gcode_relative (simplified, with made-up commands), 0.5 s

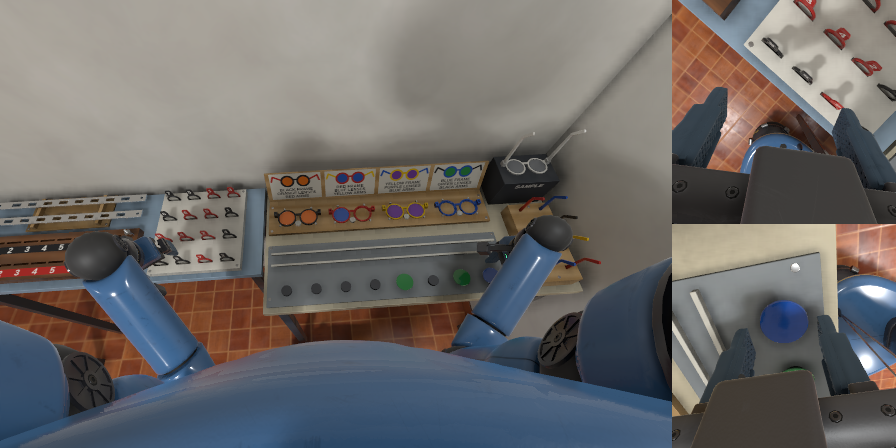R 332 -439 42, 0 0 -100, -100 -1 0, 57. L 369 399 155, 32 20 -93, 53 -85 0, 94. Base. Camera 95 -4 801, 47 -3 -88, -6 -100 0

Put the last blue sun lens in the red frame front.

T1 G91 G1 X-1.0 Y-0.9 Z-14.3
